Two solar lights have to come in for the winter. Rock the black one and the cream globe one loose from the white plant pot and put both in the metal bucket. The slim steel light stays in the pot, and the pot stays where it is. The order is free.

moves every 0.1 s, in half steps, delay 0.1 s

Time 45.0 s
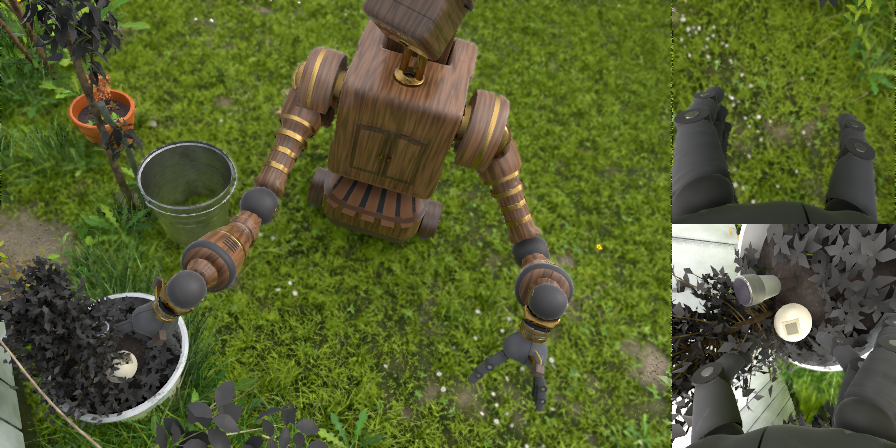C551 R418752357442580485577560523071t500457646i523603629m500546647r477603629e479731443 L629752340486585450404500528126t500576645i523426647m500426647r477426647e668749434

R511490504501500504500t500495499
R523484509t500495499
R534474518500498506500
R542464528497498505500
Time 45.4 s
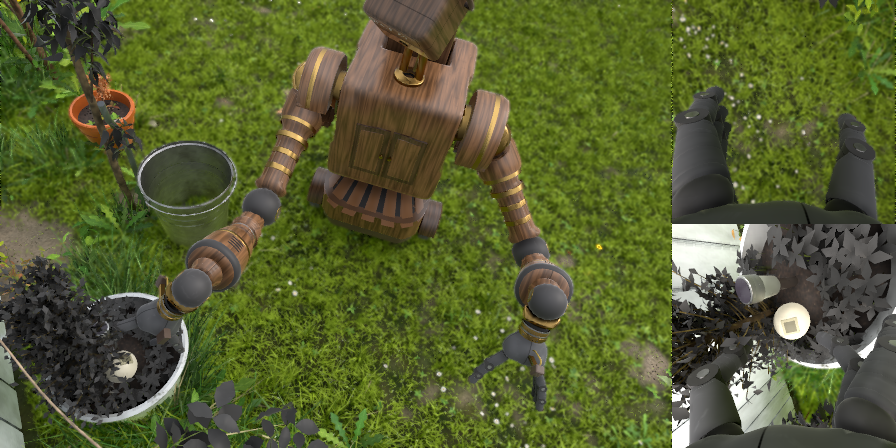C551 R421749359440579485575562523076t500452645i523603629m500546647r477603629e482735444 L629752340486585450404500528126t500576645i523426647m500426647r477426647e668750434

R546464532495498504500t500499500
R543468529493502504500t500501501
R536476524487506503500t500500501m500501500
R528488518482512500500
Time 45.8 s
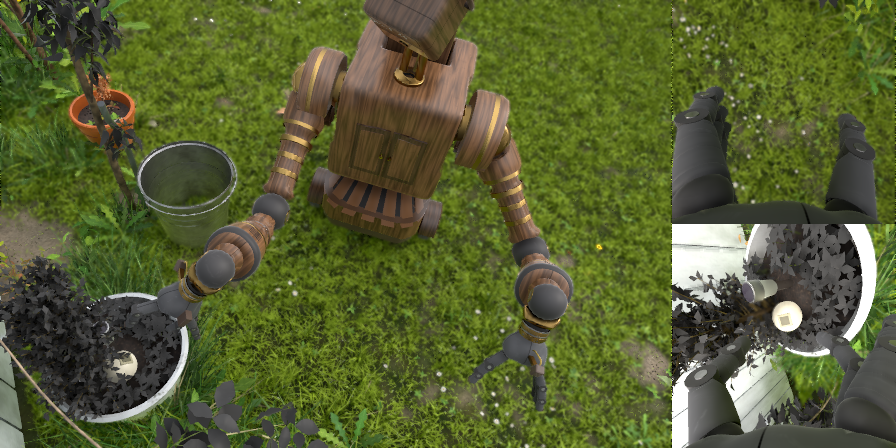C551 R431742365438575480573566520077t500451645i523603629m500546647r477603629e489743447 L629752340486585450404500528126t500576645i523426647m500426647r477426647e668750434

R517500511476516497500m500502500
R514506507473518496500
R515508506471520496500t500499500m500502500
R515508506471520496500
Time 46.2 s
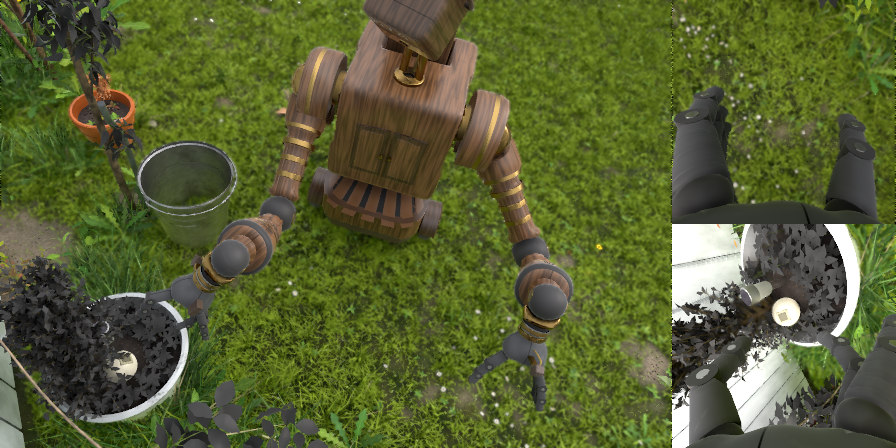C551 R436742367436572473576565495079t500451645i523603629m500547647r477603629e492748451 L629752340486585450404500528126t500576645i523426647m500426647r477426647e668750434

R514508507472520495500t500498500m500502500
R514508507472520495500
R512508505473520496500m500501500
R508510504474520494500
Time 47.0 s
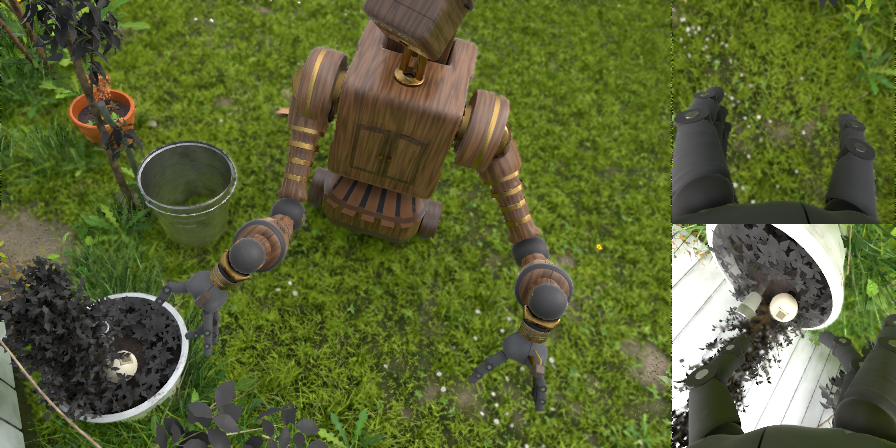C551 R439746369432565465572548449082t500449645i523603629m500549647r477603629e498757458 L629752340486585450404500528126t500576645i523426647m500426647r477426647e668750434

R503510500474518491500
R503512503472518492500
R501514502472520492500
R501512502474520491500
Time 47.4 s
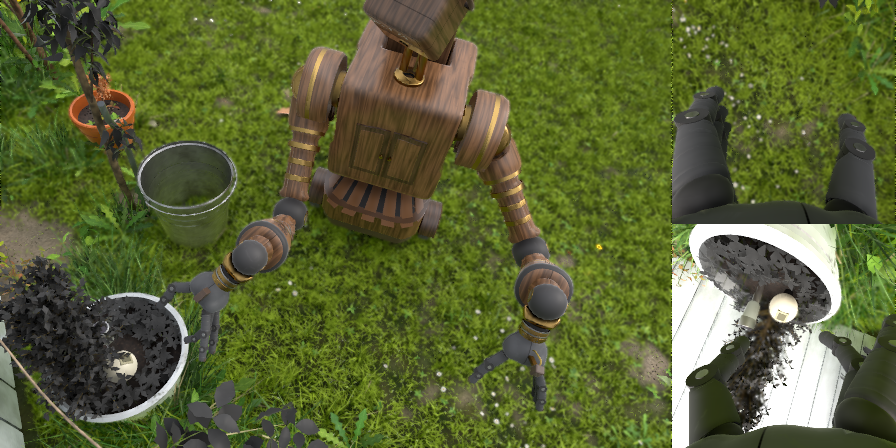C551 R440749369431562462566530431082t500449645i523603629m500549647r477603629e500759461 L629752340486585450404500528126t500576645i523426647m500426647r477426647e668750434

R501512502474520491500
R501512502474520491500
R503510500475518492500
R501508502479516494500
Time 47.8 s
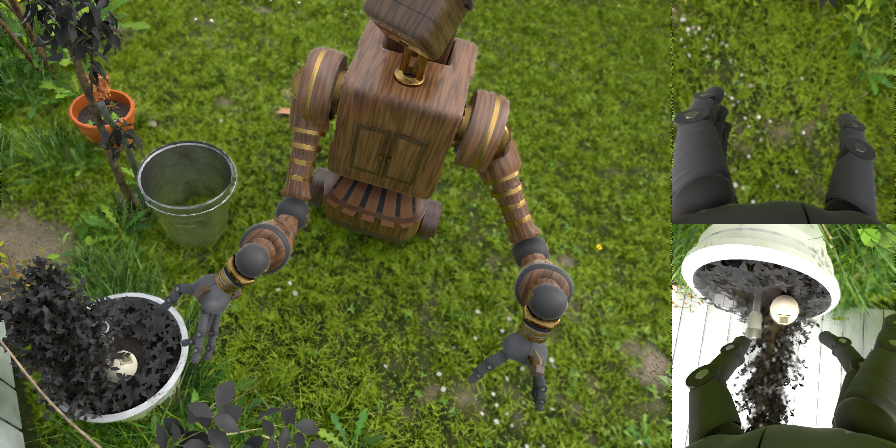C551 R440752369429558460554508416082t500449645i523603629m500549647r477603629e502761463 L629752340486585450404500528126t500576645i523426647m500426647r477426647e668750434

R501506502485512494500
R500504500492506496500
hold
hold
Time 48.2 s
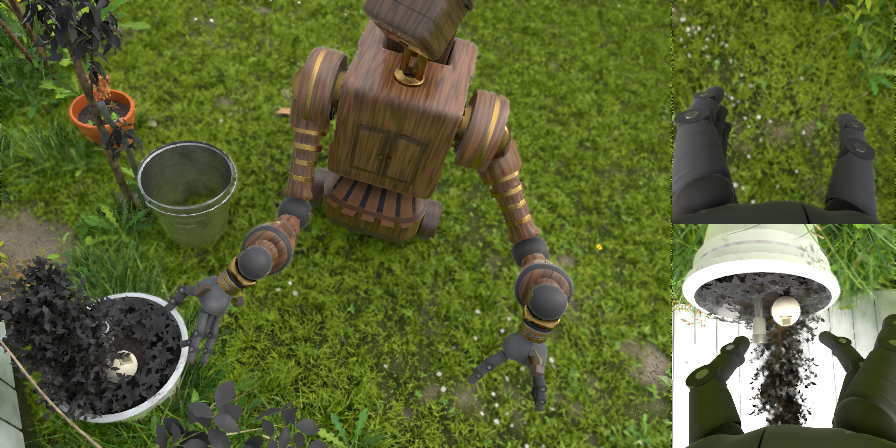C551 R440753369429557460549500413082t500449645i523603629m500549647r477603629e502762464 L629752340486585450404500528126t500576645i523426647m500426647r477426647e668750434

R500498500481516490500
R500498500458534478500
R501500502442544468500
R501500502434552462500
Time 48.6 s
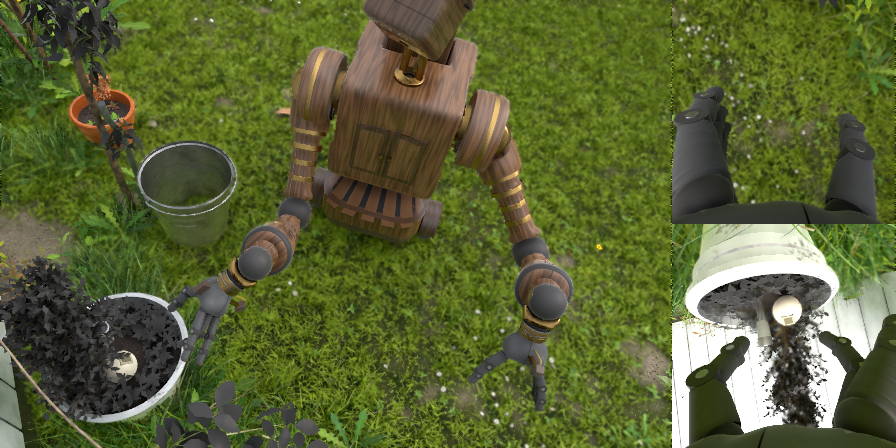C551 R440753369428557460532476408082t500449645i523603629m500549647r477603629e502762464 L629752340486585450404500528126t500576645i523426647m500426647r477426647e668750434

R500498500430556460500
R500498500430556460500
R500500500430556460500
R500500500428558461500
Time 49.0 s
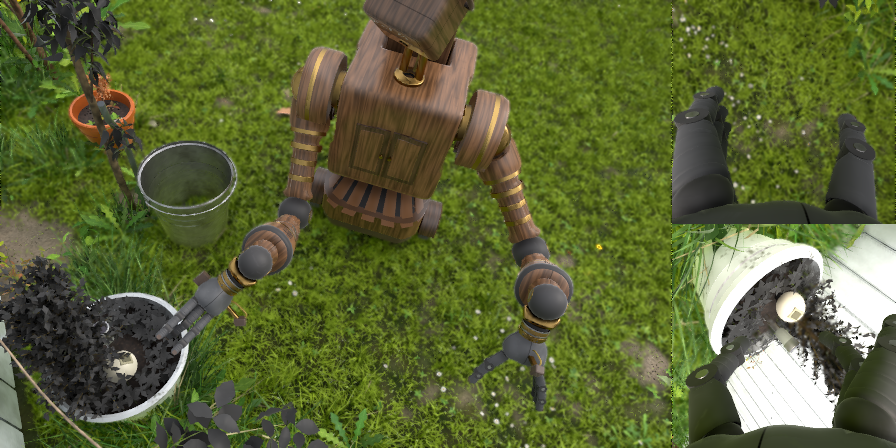C551 R440753369429557460482429432082t500449645i523603629m500549647r477603629e502762464 L629752340486585450404500528126t500576645i523426647m500426647r477426647e668750434

R500500500428558461500
R500500500430556460500
R500498500430556460500
R500498500430556460500
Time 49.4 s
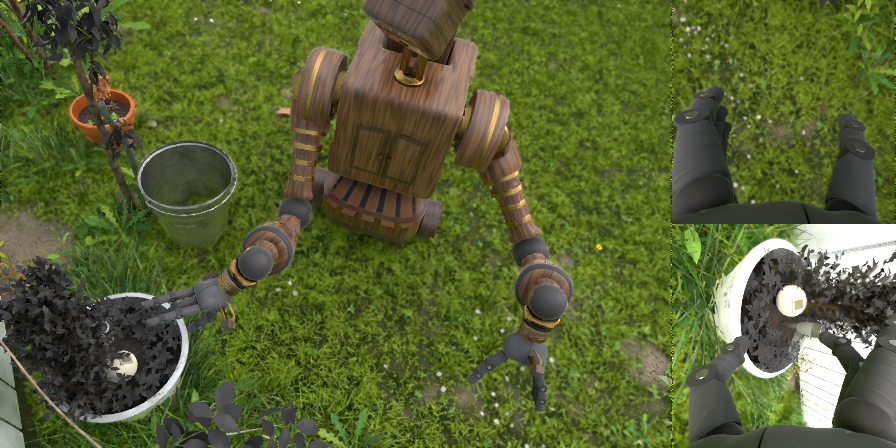C551 R440753369428557460437422501082t500449645i523603629m500549647r477603629e502762464 L629752340486585450404500528126t500576645i523426647m500426647r477426647e668750434

R500500500428556461500
R500500500427556460500
R500500500439548465500
R496504498463528481500
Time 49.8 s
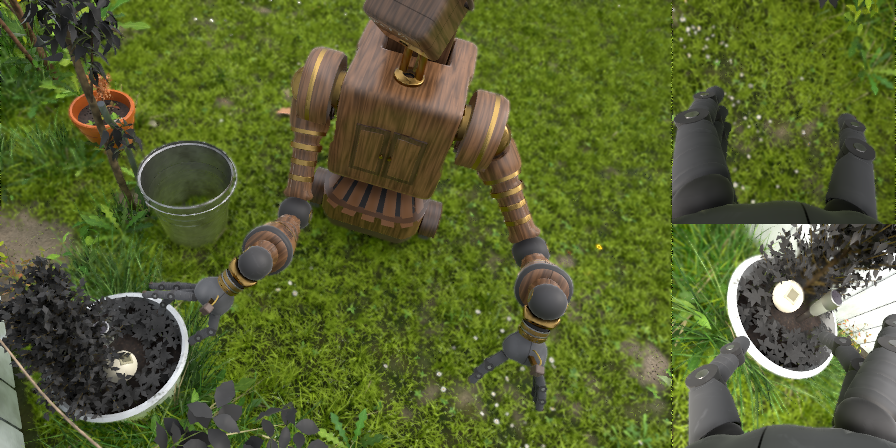C551 R440753369429557459431454557082t500449645i523603629m500549647r477603629e502762464 L629752340486585450404500528126t500576645i523426647m500426647r477426647e668750434

R492510496476516494500
R489514493476514497500
R488516492472516495500
R488518492471516493500
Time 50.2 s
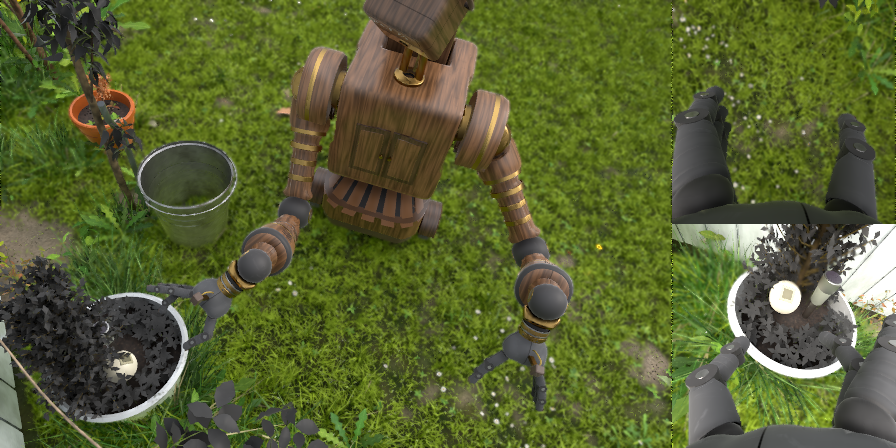C551 R438755368426553458438473574082t500449645i523603629m500549647r477603629e502764466 L629752340486585450404500528126t500576645i523426647m500426647r477426647e668750434

R485518492472516495500
R481518490475514498500
R476522487479512500500
R468524480483508501500
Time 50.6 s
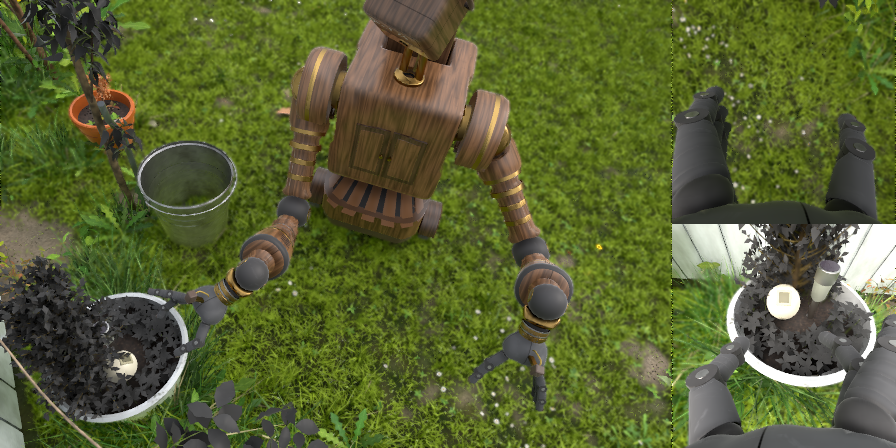C551 R434760365423546457448493585082t500449645i523603629m500549647r477603629e500764468 L629752340486585450404500528126t500576645i523426647m500426647r477426647e668750434

R462524477485504504500
R458526475490502506500
R462524477491502505500
R470518483493502504500m500498500
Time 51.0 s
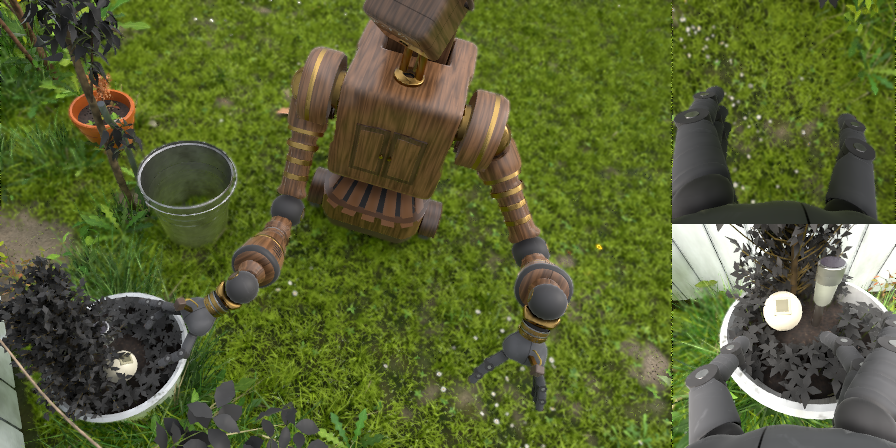C551 R425766360420539455451499587083t500449645i523603629m500550647r477603629e495763466 L629752340486585450404500528126t500576645i523426647m500426647r477426647e668750434

R481512490
Rm500499500
Rr500498502
hold
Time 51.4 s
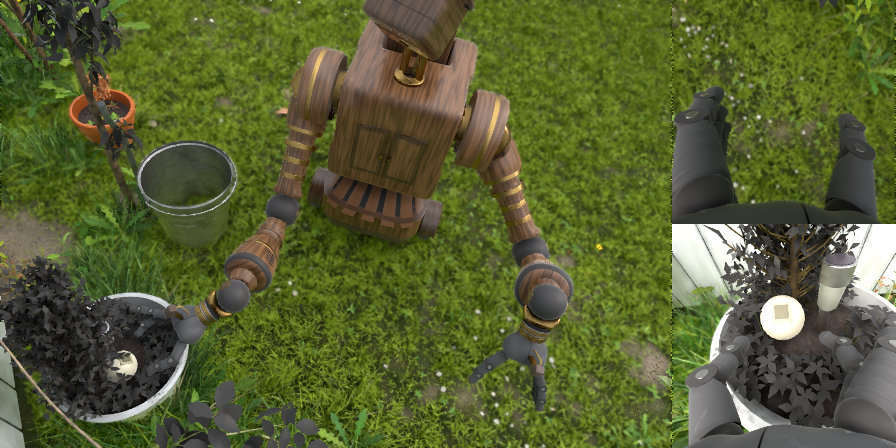C551 R422767359419538455451499587083t500449645i523603629m500549646r477605627e493762466 L629752340486585450404500528126t500576645i523426647m500426647r477426647e668750434

Rr500497503
R500500500498500501500r500498502
R499500498
R493502498497496497500r500499501
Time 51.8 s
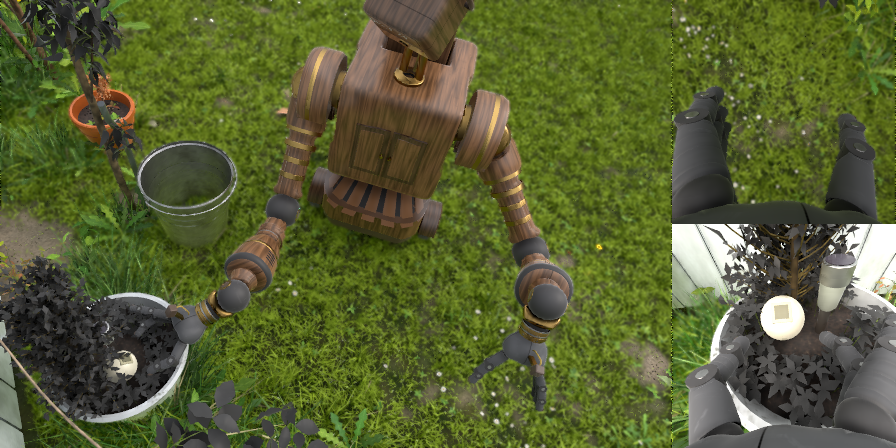C551 R422767359419537455451500587083t500449645i523603629m500549646r477604627e493762466 L629752340486585450404500528126t500576645i523426647m500426647r477426647e668750434

R486502496495494494500
R475506492492490494500
R470508489489488491500
R471510488492490491500r500498502
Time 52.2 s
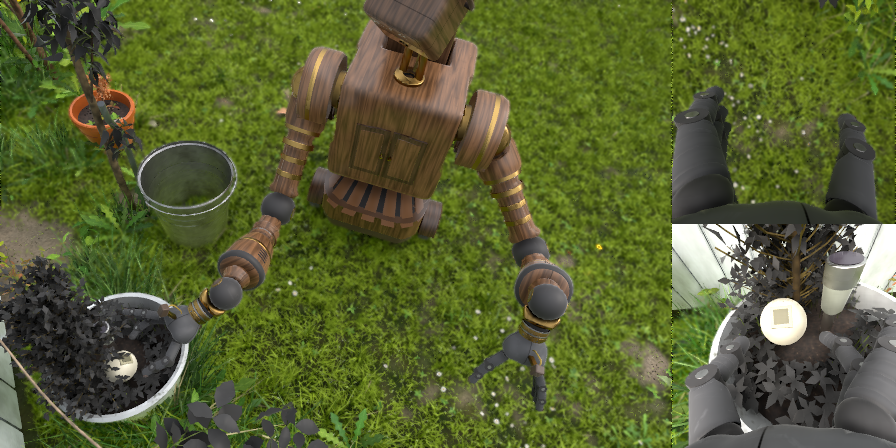C551 R418768357424539448446506584083t500449645i523603629m500549647r477606626e488762468 L629752340486585450404500528126t500576645i523426647m500426647r477426647e668750434

R476512487495494494500
R476510487496496498500t500503500r500494506
R474512485r500491508
R470512483t500507500i500495504
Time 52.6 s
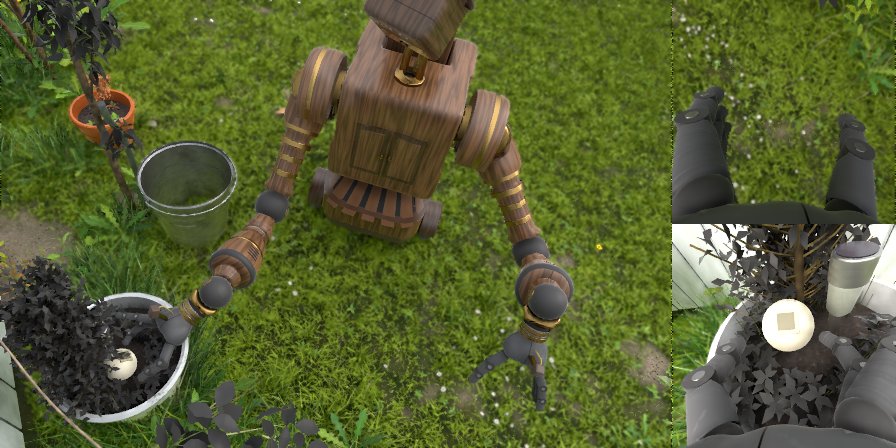C551 R416770355426540446444508583088t500443644i523608624m500549647r477612619e485761467 L629752340486585450404500528126t500576645i523426647m500426647r477426647e668750434

R469514482t500509501i500494506r500487513
R469514482t500511501i500494506r500485514
R469514485t500513502r500483515 L497500500500500500500
R471514488t500515502i500492508r500482516 L501500502
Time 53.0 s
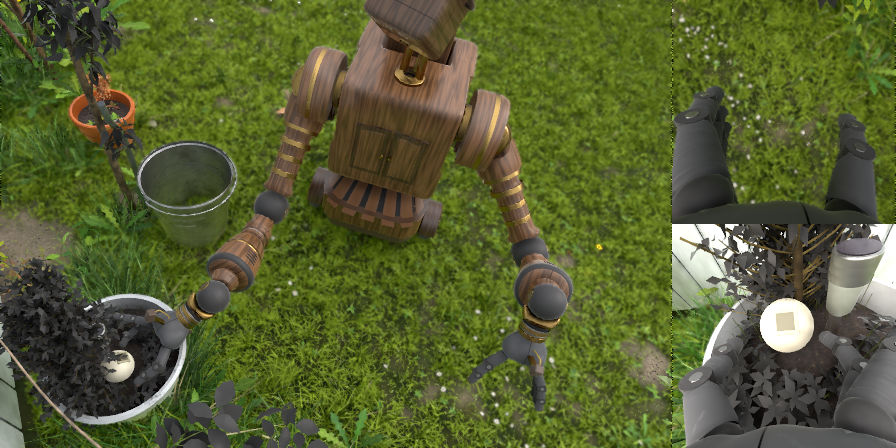C551 R414771354425541448446507584091t500441644i523608624m500549647r477611620e485759465 L629752340485585450404500528126t500576645i523426647m500426647r477426647e667750434

Rt500517502i500491508r500480517
Rt500519502i500489510r500479518
Rt500521502i500488511r500477519
Rt500522502i500489510r500476519
R478512490493492501500t500524501i500488511r500475520
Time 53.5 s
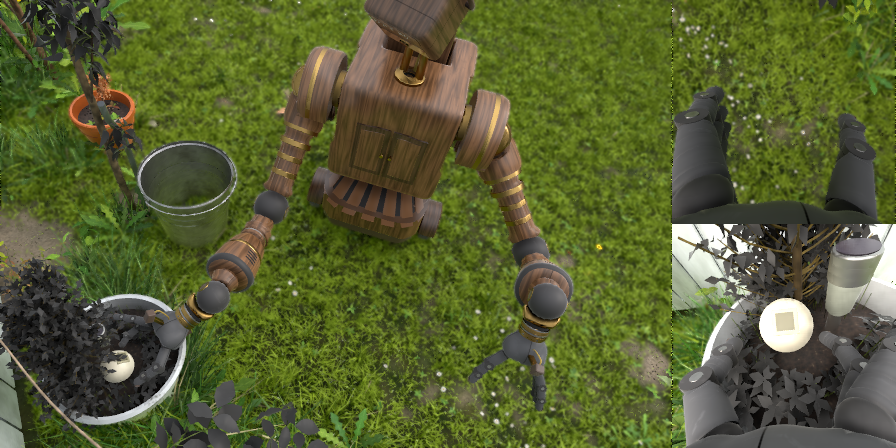C551 R414771354425541449446507584091t500441644i523608624m500549647r477611621e485759465 L629752340485585450404500528126t500576645i523426647m500426647r477426647e668750434

R482510491494494502500t500525501i500487512r500474521
R493504498495496504500t500527501i500486512r500472521
R504500505497498503500t500528500i500487511r500472521
R512498508498500504500t500526500r500471520
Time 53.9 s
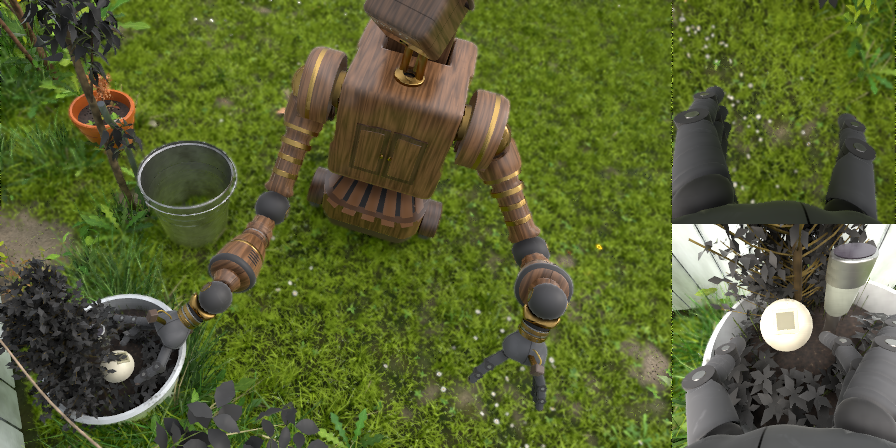C551 R415769355423540450447505585080t500451645i523600632m500549647r477605626e486759465 L629752340486585450404500528126t500576645i523426647m500426647r477426647e668750434

R521496509501504504500t500520499i500491506r500472518
R526494509501504504500t500511499i500494504
R529490510501504504500t500499500i500502499r500480511
R522492510501504504500t500486500i500508494r500491505
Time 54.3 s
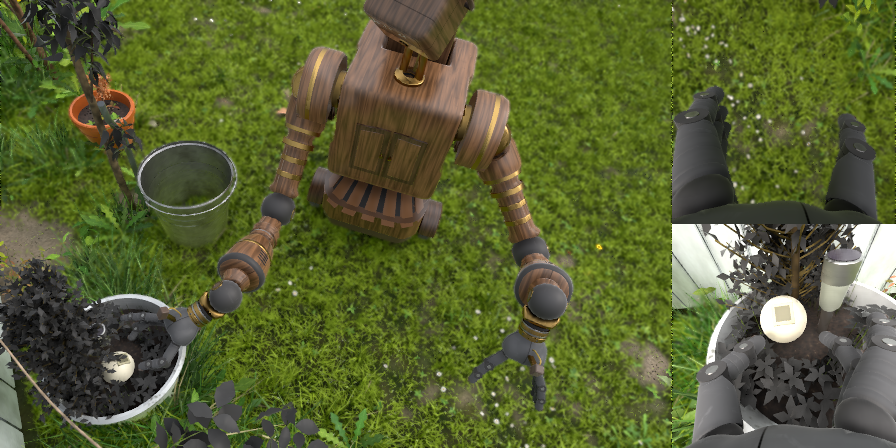C551 R420768358420538453450500586063t500468645i523592637m500549647r477581643e491761466 L629752340486585450404500528126t500576645i523426647m500426647r477426647e668750434

R515492508t500482500i500510492r500496503
R507498505500502500500t500484500i500505495r500502500 L500498500
R501498502i500503498r500505498
Rr500507497
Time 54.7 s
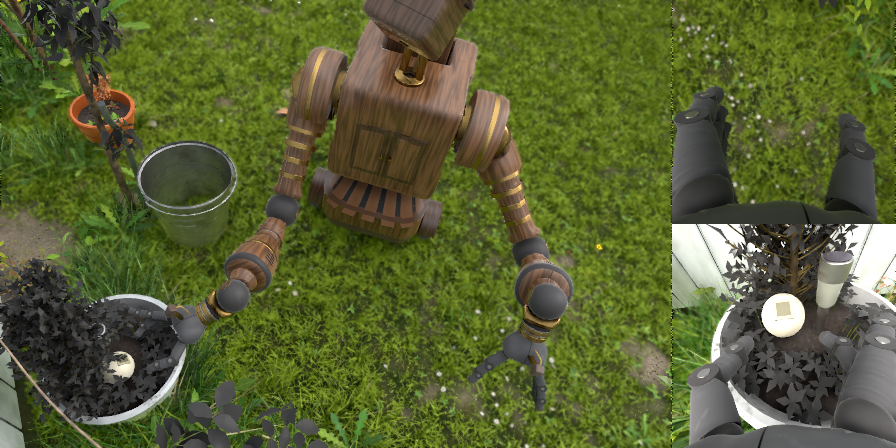C551 R422767359419537455451500587081t500451645i523599633m500549647r477580644e493762466 L629752340486585450404500528126t500576645i523426647m500426647r477426647e668750434

Ri500504496r500508496
R501498502i500504497r500509495
R507494505502498499500r500509495
R516488510503496497500r500509494
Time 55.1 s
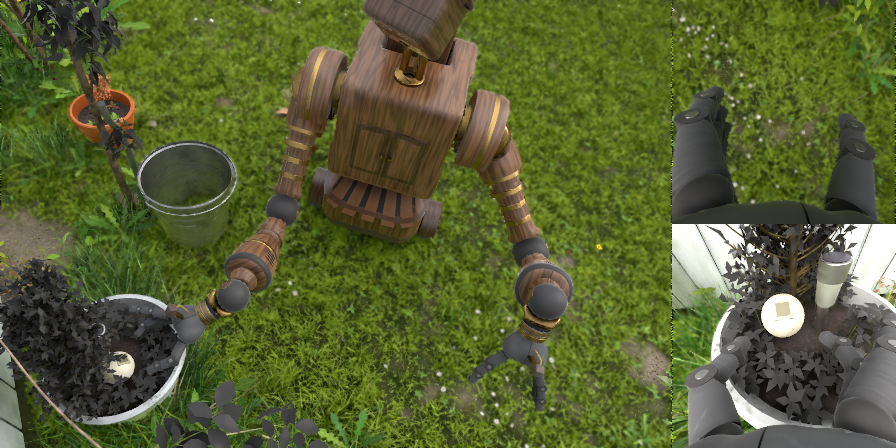C551 R423766360420538454450499587082t500450645i523602629m500549647r477591638e493762466 L629752340486585450404500528126t500576645i523426647m500426647r477426647e668750434

R525478518507492496500r500514490
R532472525510488494500r500511491
R530472527513486494500
R525474526515482496500 L500500500
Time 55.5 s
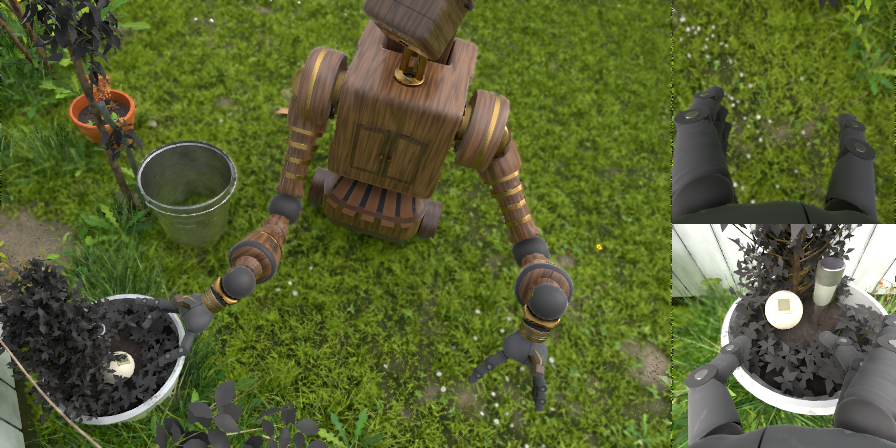C551 R429761364425544451443495582082t500450645i523602629m500549647r477600631e495765470 L629752340486585450404500528126t500576645i523426647m500426647r477426647e668749434

R519476526517478496500r500504496
R515478524519476494500r500504496
R511480522517478496500
R511482519516478497500
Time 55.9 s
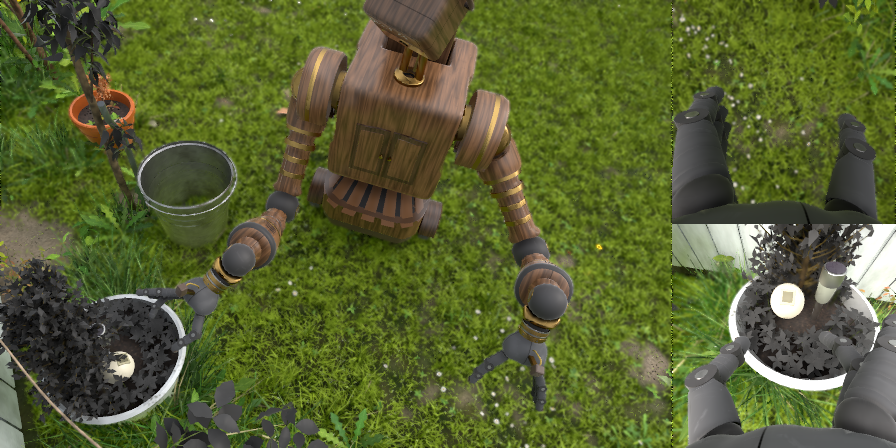C551 R433757369435553445430487570082t500450645i523602629m500549647r477600632e491766474 L629752340486585450404500528126t500576645i523426647m500426647r477426647e668750434

R510486515514482498500
R508490512513486500500
R502494506523478515500
R498496501537462534500
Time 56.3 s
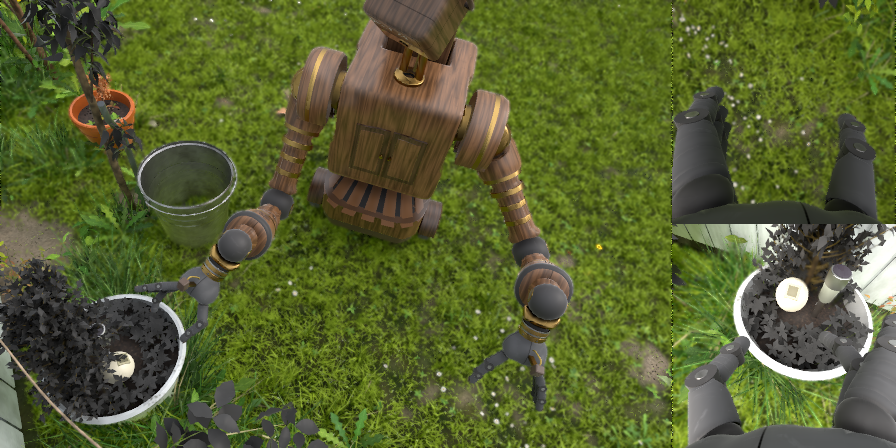C551 R435755372442559444421475556082t500450645i523602629m500549647r477599632e488766475 L629752340486585450404500528126t500576645i523426647m500426647r477426647e668750434

R500498500548450548500
R500500500555446553500
R500500500558444556500
R500498500558442556500
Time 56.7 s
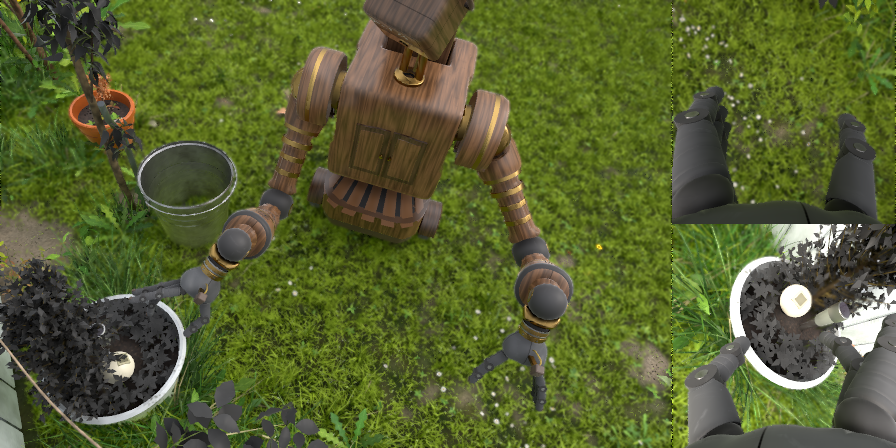C551 R435755372441558444427432505082t500450645i523602629m500549647r477599632e488766475 L629752340486585450404500528126t500576645i523426647m500426647r477426647e668750434

R500500500558442556500
R500500500558442556500
R500500500558442556500
R500498500558442556500
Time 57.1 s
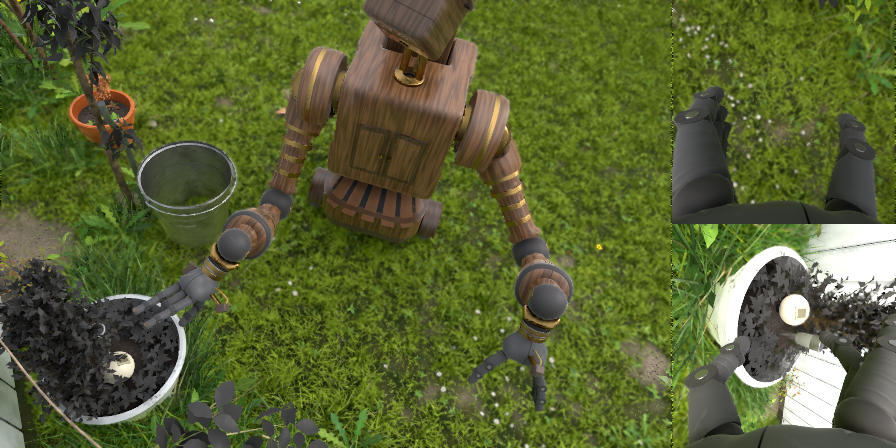C551 R435755372442558444479422441082t500450645i523602629m500549647r477599632e488766475 L629752340486585450404500528126t500576645i523426647m500426647r477426647e668750434

R500498500555444553500
R500498500551450548500
R496500501538460536500
R487500500521474519500
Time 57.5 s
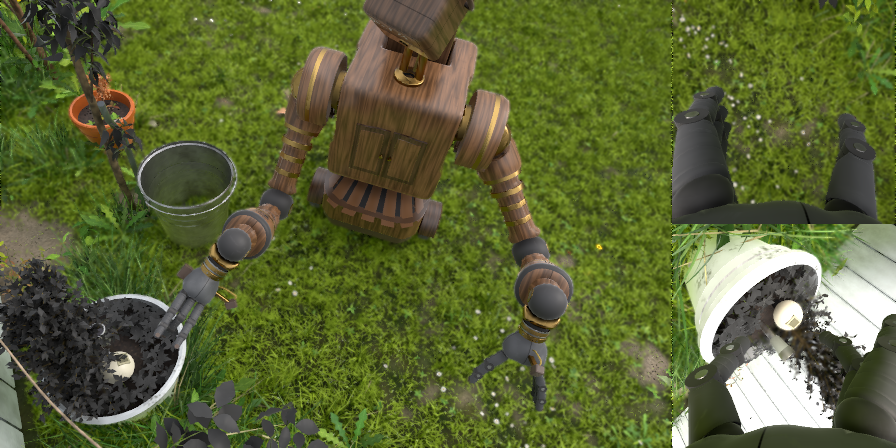C551 R435755372442559443523445420082t500450645i523602629m500549647r477599632e487766475 L629752340486585450404500528126t500576645i523426647m500426647r477426647e668750434

R476498497512478508500m500499500r500502498
R468498493512474505500
R461498494514470504500t500502500m500496500r500503497
R461498494514470504500t500501500m500499500r500502498
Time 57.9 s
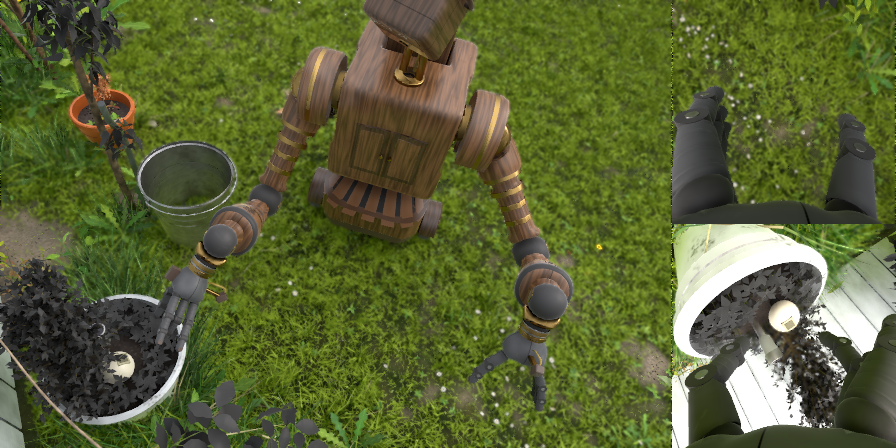C551 R427755371452563438544456422080t500450645i523602629m500547647r477598633e476763477 L629752340486585450404500528126t500576645i523426647m500426647r477426647e668750434

R461498494515470506500t500502500m500496500r500504496
R459498492515468506500t500501500m500501500
R459500492514470504500m500501500
R463504490512474505500m500501500
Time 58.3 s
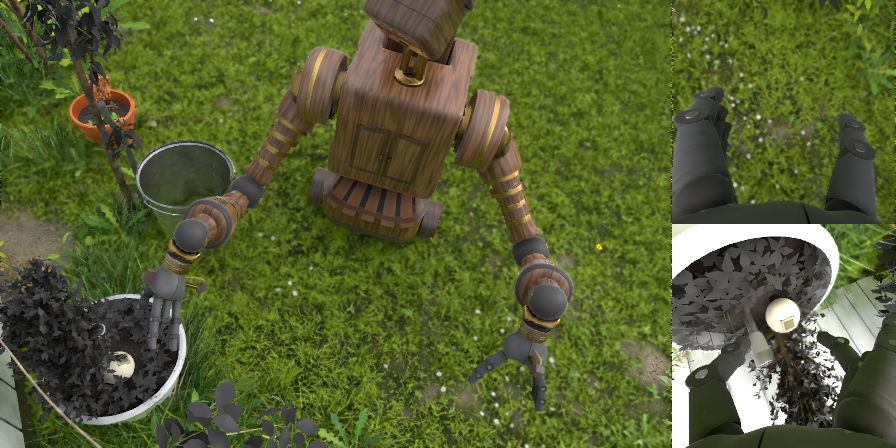C551 R420755369463567436561466428078t500451645i523602629m500547647r477598633e464757478 L629752340486585450404500528126t500576645i523426647m500426647r477426647e668750434

R470512483508482504500
R477522475504490502500
R482528473
R486524478
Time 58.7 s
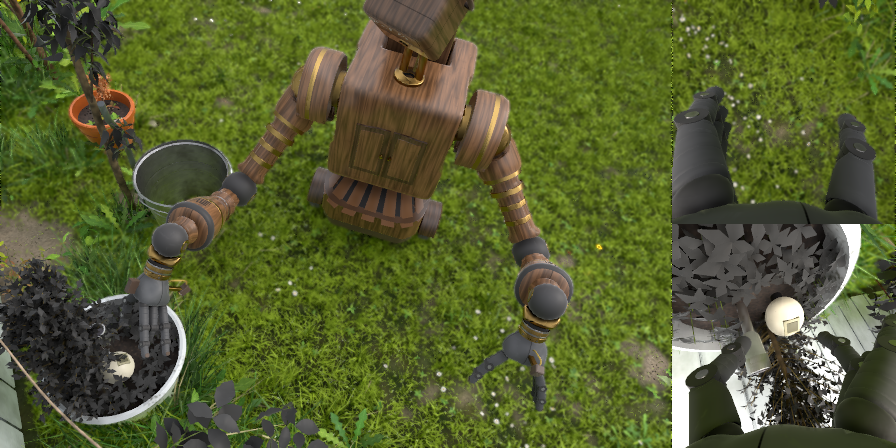C551 R414759364468570436568470433078t500451645i523602629m500547647r477598633e462753475 L629752340486585450404500528126t500576645i523426647m500426647r477426647e668750434

R491514486
R498506494
hold
hold
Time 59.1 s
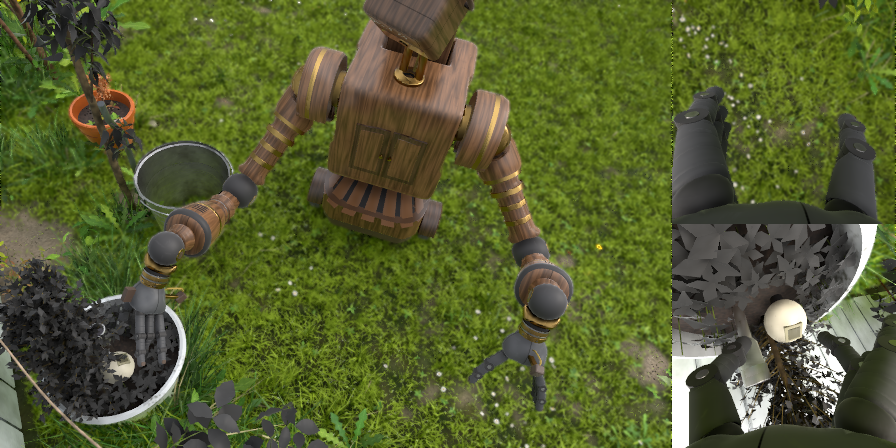C551 R413761362467569436568470433078t500452645i523602629m500547647r477598633e462752473 L629752340486585450404500528126t500576645i523426647m500426647r477426647e668750434

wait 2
Rt500499500
hold
R500500497
hold
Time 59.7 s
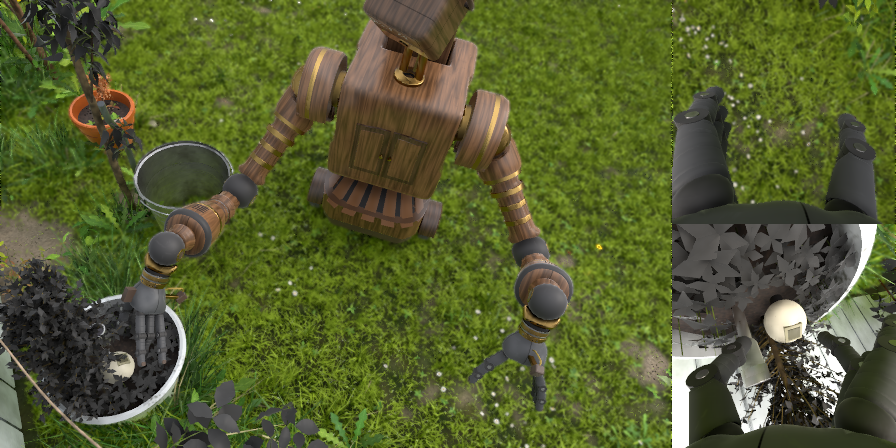C551 R413761362467569436568470433078t500452645i523602629m500547647r477598633e462752473 L629752340486585450404500528126t500576645i523426647m500426647r477426647e668750434

R500498500
hold
hold
R497502497
